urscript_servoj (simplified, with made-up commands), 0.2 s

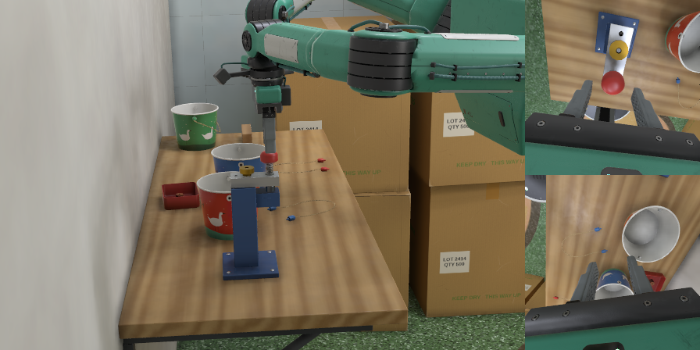R joints 120 59 -119 115 -78 81 126, 517 -309 288, 0 0 -100, 96 26 0, 42. L joints 96 7 -93 85 -84 89 -113, 572 -77 272, 0 0 -100, -18 -98 0, 56. Torso joints 691. Base. Camera 942 1497 734, -21 -93 -31, -97 23 -3
right: servoj([2.0891, 1.0239, -2.0785, 2.0113, -1.3615, 1.4084, 2.2072])
right: rq_move(158)
left: servoj([1.6722, 0.1264, -1.6200, 1.4821, -1.4671, 1.5458, -1.9750])
left: rq_move(124)
set_torso([0.691])
set_base([0.000, 0.000, 0.0000])

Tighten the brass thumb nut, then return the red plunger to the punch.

right: servoj([2.0897, 1.0238, -2.0782, 2.0121, -1.3613, 1.4090, 2.2081])
left: servoj([1.7306, 0.1541, -1.6027, 1.5214, -1.4119, 1.5737, -1.9618])
